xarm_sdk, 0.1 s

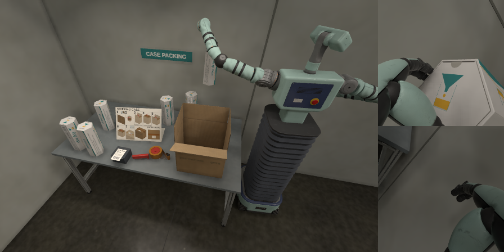R 288 -278 305, -1 0 -100, 64 77 -1, 81, tips 13 -31 89, 18 110 90, 4 111 91. L 328 600 733, 0 0 -100, -82 57 0, 81, tips 13 14 101, 18 -99 97, 4 -98 99. Base. Camera -1120 584 1157, 76 10 -64, 13 -99 0
right.set_servo_cartesian([287.7, -277.6, 305.5, -179.7, -0.1, 140.5])
right.set_gripper_position(850)
right.move_thumb(13.0, -31.2, 88.6)
right.move_index(17.7, 109.7, 89.9)
right.move_middle(3.6, 110.6, 90.8)
left.set_servo_cartesian([328.2, 600.0, 732.9, -180.0, -0.2, -124.5])
left.set_gripper_position(850)
left.move_thumb(13.3, 13.6, 100.9)
left.move_index(17.9, -99.2, 96.8)
left.move_middle(3.6, -97.8, 99.4)
base.move(0.0, 0.0, 0.0)

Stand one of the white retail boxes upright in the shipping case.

right.set_servo_cartesian([287.6, -278.0, 305.3, -179.8, -0.1, 140.5])
right.move_thumb(12.9, -31.3, 88.4)
right.move_index(17.7, 109.8, 90.4)
right.move_middle(3.6, 110.6, 90.7)
left.set_servo_cartesian([327.4, 597.5, 754.6, -180.3, 0.3, -123.7])
left.move_thumb(14.0, -8.8, 105.7)
left.move_index(17.4, -84.8, 101.6)
left.move_middle(3.5, -89.1, 101.1)
base.move(0.1, -0.1, 0.0)
